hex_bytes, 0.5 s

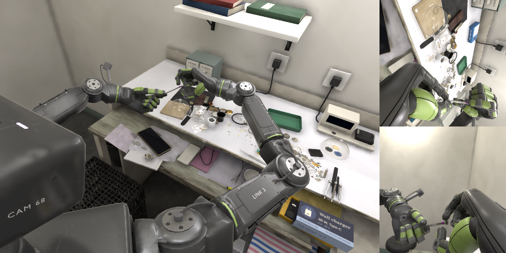R -12 428 667, -85 53 0, -45 -71 54, 5, tips 17 33 106, 18 62 107, 6 43 72, -10 40 65, -21 39 58. L -63 448 658, 96 -28 -9, -29 -86 -43, 0, tips 15 -38 124, 16 -54 126, 6 -44 68, -10 -41 61, -21 -40 55. Camera 1544, 5 67 74, 100 -7 0

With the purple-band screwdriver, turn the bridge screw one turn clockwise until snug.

800811846800800800EDA8008008008008008008008008008008008008008008008037FC7FD800800800FFF800800800800800800800800800800800800800800800
